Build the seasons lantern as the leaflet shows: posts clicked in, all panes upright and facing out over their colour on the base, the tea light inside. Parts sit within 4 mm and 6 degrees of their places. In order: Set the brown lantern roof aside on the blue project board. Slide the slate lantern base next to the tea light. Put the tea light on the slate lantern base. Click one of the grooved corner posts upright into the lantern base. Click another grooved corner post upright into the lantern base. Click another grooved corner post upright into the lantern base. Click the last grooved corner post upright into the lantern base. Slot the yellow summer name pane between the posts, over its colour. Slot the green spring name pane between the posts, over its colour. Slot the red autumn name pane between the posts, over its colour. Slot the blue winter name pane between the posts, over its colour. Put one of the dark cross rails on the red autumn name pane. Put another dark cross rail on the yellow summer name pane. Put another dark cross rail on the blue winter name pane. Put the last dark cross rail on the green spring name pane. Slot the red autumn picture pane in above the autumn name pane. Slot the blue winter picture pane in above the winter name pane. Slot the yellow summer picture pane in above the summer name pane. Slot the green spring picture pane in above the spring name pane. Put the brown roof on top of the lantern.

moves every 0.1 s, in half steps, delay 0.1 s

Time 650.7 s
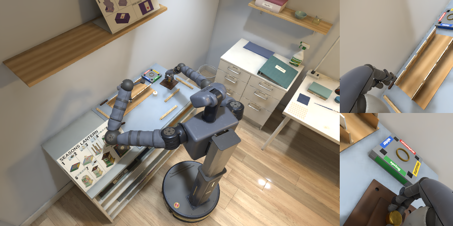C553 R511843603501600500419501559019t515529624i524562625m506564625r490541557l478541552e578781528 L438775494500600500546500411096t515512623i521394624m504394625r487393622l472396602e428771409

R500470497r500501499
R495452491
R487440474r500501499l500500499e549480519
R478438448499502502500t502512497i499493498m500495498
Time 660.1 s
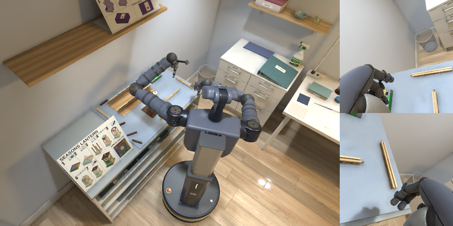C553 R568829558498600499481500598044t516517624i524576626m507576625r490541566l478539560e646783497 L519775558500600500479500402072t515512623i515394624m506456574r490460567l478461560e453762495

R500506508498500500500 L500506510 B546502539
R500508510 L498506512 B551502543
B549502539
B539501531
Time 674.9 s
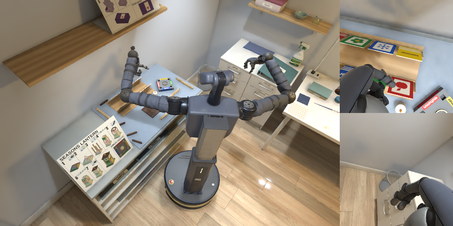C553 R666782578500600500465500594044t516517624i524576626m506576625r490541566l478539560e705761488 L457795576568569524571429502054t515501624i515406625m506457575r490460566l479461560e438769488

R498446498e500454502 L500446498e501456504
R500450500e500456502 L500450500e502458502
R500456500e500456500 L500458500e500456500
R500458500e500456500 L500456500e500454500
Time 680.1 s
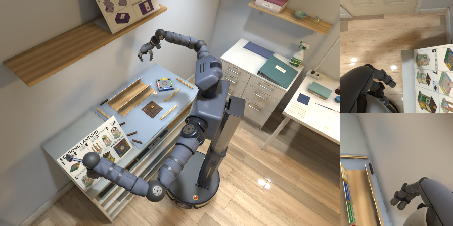C553 R465759569500600500400500491044t516517624i524576626m506576625r490541566l478539560e563737583 L412772367494569572517429569054t515501624i515406625m506457575r490460566l479461560e493746326

hold
B500500500 E491500
E468501
E436503
E410504
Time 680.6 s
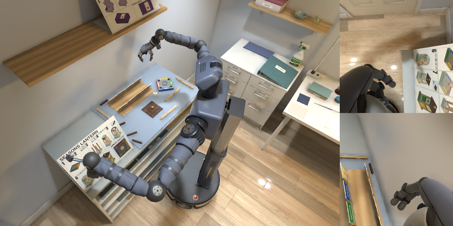C553 R465759569500600500400500491044t516517624i524576626m506576625r490541566l478539560e563737583 L412772367494569572517429569054t515501624i515406625m506457575r490460566l479461560e493746325

E402504
E416503
E446502
hold
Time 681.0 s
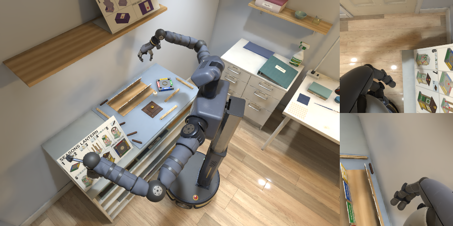C553 R465759569500600500400500491044t516517624i524576626m506576625r490541566l478539560e563737583 L412772367494569572517429569054t515501624i515406625m506457575r490460566l479461560e493746325

hold
hold
hold
hold
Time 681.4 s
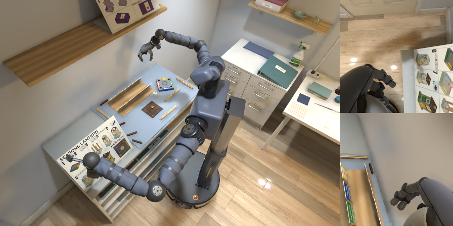C553 R465759569500600500400500491044t516517624i524576626m506576625r490541566l478539560e563737583 L412772367494569572517429569054t515501624i515406625m506457575r490460566l479461560e493746325

hold
R504514499500498500500t499495500i500505500m500505500 L500500507496508501500
R508532497500496500500t499492500i500508500m500508500 L499500516491516501500
R513560498500490500500 L496500530482530503500
R518582497500486500500t500496500 L496500542475542503500
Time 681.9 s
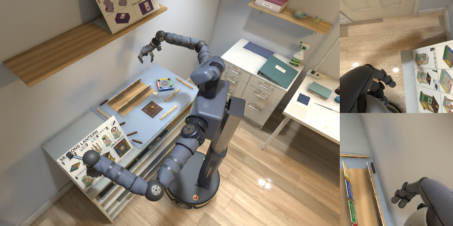C553 R466763568500600500401500488056t515511624i524582626m507582625r490541566l478539560e565738583 L412772369500572569523432570054t515501624i515406625m506457575r490460566l479461560e491746327

R522602497500484500500 L494500553470550506500
R525612497500484500500 L494502558466554511500
R527616496500482500500 L497502558466556514500
R528614495498482501500 L499502557467556516500
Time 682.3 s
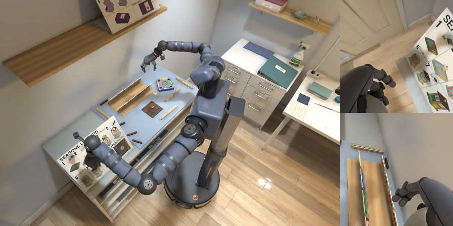C553 R471785567500600500403500477060t515509624i524584626m507584625r490541566l478539560e572742584 L412773379517586548553451569054t515501624i515406625m506457575r490460566l479461560e483748334

R527614493498482501500 L499502557471556518500
R525614494500482500500 L500502559473556521500
R525616494500484500500e503518498 L503502559476554525500
R524614495500484500500e493520497 L503504557477554526500
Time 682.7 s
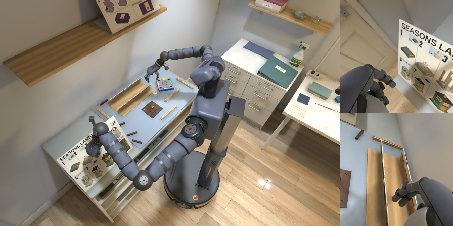C553 R477810566500600500407500464060t515509624i524584626m507584625r490541566l478539560e576747583 L412774391518596520584474548054t515501624i515406625m506457575r490460566l479461560e478749339

R519604496500486500500 L503504552480550527500
R517592496500488500500 L504504547486542525500
R512568496 L503502532491530519500
R506544498500496500500 L503502518494520512500
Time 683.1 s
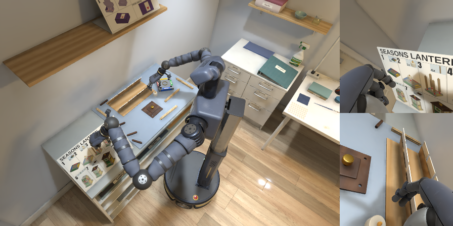C553 R480829565500600500410500455060t515509624i524584626m507584625r490541566l478539560e574752582 L412775400505600503597494522054t515501624i515406625m506457575r490460566l479461560e477750340

R502520499 L501500509
hold
L500500500
hold
R500500500t500505500i500497500m500496500
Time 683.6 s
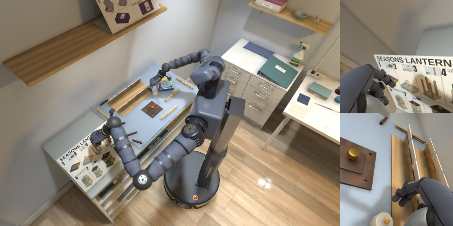C553 R481835565500600500411500454060t515509624i524584626m507584625r490541566l478539560e573754582 L412775402500600500599500513054t515501624i515406625m506457575r490460566l479461560e477751340

R500510500t500506500i500496500m500495500
R500522500i500495500m500495500
R500534500t500504500i500495500m500495500
R500542500t500504500i500495500m500495500
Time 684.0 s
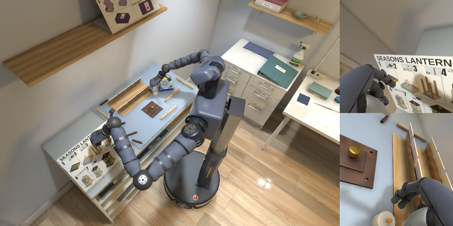C553 R481839565500600500411500454050t515514625i524580626m506579625r490541566l478539560e572755582 L412775402500600500599500513054t515501624i515406625m506457575r490460566l479461560e477751340

R501538502t500504500i500494500m500495500
R500528500t500504500i500494500m500495500
R501514502501502502500t500504500i500494500m500495500
R500504500t500504500i500494500m500495500
